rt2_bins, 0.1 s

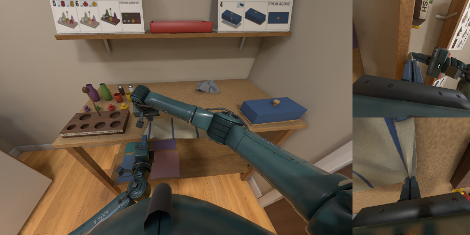R 584 83 66, 42 1 -91, 0 100 1, 2. L 464 101 51, 100 2 0, 0 -8 100, 3. Base. Head -6 41. Camera 113 -8 477, 75 -7 -66, -10 -100 0

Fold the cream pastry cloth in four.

0 128 128 132 128 128 128 251 127 127 132 137 128 130 255 128 128 128 128 128
